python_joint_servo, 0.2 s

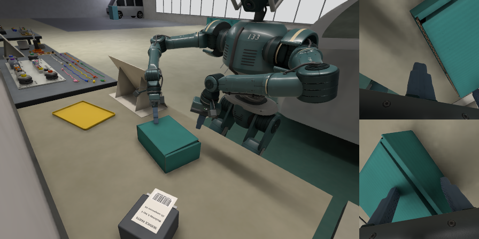R joints 80 45 -102 101 -96 47 -98, 484 -118 84, 18 41 -89, -42 -79 -45, 71. L joints 89 37 -106 119 -101 62 -51, 379 65 118, 7 -23 -97, 70 -68 22, 0. Torso joints 430. Base. Camera 857 576 554, -51 -69 -51, -82 58 3
right.servo_j([1.395, 0.791, -1.773, 1.758, -1.668, 0.814, -1.702])
right.gripper.move(0.071)
left.servo_j([1.559, 0.639, -1.854, 2.070, -1.770, 1.079, -0.884])
left.gripper.move(0.000)
torso.move(0.430)
base.move(0.000, 0.000, 0.000)

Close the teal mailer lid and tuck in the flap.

right.servo_j([1.395, 0.789, -1.776, 1.754, -1.667, 0.821, -1.702])
right.gripper.move(0.070)
left.servo_j([1.559, 0.640, -1.853, 2.065, -1.759, 1.080, -0.893])
